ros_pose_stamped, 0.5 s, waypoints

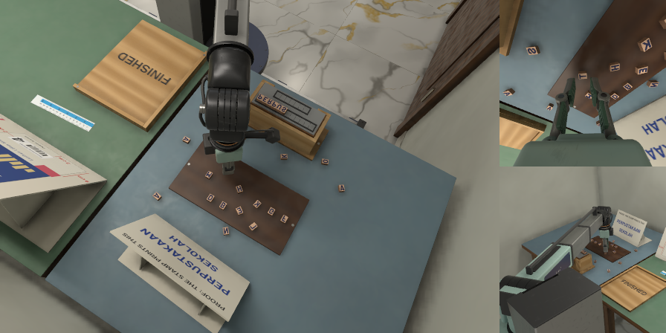R 454 -729 46, 0 0 -100, 64 -77 0, 26. Camera 603 -979 743, -13 36 -92, 86 50 7
pose: {position: {x: 0.4543, y: -0.7287, z: 0.0459}, orientation: {x: -0.940, y: -0.340, z: 0.000, w: 0.001}}
gripper: {position: 0.0260}

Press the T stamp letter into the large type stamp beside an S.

pose: {position: {x: 0.4539, y: -0.7297, z: 0.0358}, orientation: {x: -0.934, y: -0.358, z: 0.002, w: 0.001}}
